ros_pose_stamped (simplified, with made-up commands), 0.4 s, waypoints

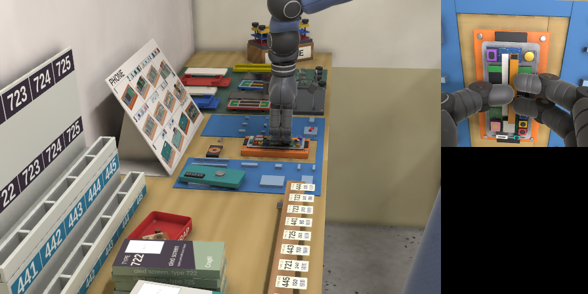R 751 -327 36, 2 -3 -100, -54 84 -3, 0, tips 0 -12 159, 15 8 160, -15 9 160. Camera -144 774 657, 65 -64 -41, -71 -70 -4
pose: {position: {x: 0.7510, y: -0.3273, z: 0.0362}, orientation: {x: -0.283, y: 0.959, z: -0.016, w: 0.007}}
gripper: {position: 0.0000}
thumb: {thumb_x: 0.0000, thumb_y: -0.0120, thumb_z: 0.1587}
index: {index_x: 0.0152, index_y: 0.0082, index_z: 0.1603}
middle: {middle_x: -0.0152, middle_y: 0.0087, middle_z: 0.1604}

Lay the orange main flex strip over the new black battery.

pose: {position: {x: 0.7520, y: -0.3249, z: 0.0309}, orientation: {x: -0.287, y: 0.958, z: -0.019, w: 0.004}}
thumb: {thumb_x: 0.0000, thumb_y: -0.0099, thumb_z: 0.1573}
index: {index_x: 0.0152, index_y: 0.0068, index_z: 0.1586}
middle: {middle_x: -0.0152, middle_y: 0.0064, middle_z: 0.1592}
